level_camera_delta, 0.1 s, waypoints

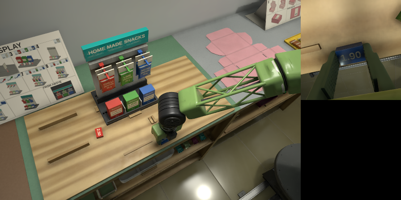R 95 786 345, 0 100 0, 87 0 50, 41. Base. Camera 806, 4 82 57, 100 -5 0

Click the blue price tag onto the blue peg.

R497474507502500501488 B500500500
